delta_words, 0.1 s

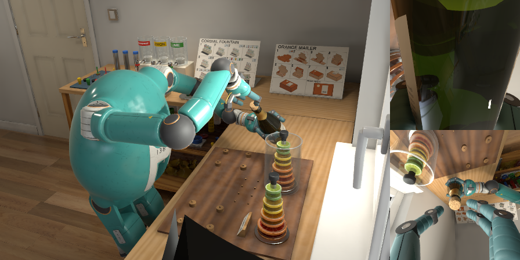R 161 537 1296, 42 71 56, -80 0 60, 42, tips 0 -30 145, 12 29 146, -12 29 147. L 299 711 1417, 80 1 -60, 43 -71 56, 44, tips 0 36 143, 12 -26 143, -12 -25 143. Base. Camera 880, -3 44 90, 100 6 0

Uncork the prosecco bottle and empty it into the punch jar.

R right 2 down 2 away 3 open 1t500500500i500500500m500500500 L left 1 up 2 tipaway 1 close 14t500457481i500524494m500523494 B500500500
